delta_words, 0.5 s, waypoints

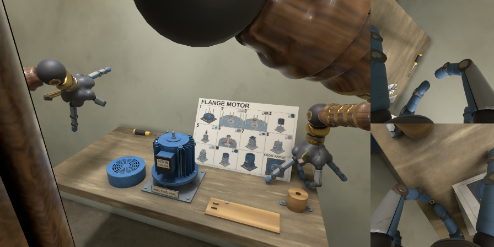R 456 569 725, 0 100 0, 0 0 100, 17, tips 0 -18 162, 146 0 158, 0 19 162, -146 0 157. L -402 279 938, 5 57 82, -89 -35 29, 24, tips 0 22 163, 144 0 160, 0 -22 163, -146 0 157. Base. Camera 569, -1 39 92, 100 2 0

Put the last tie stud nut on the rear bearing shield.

R down 2 close 16t500509501i499500501m500492501r499500500 L up 1 open 1t500500500i503500497m500500500r500500500 B500500500
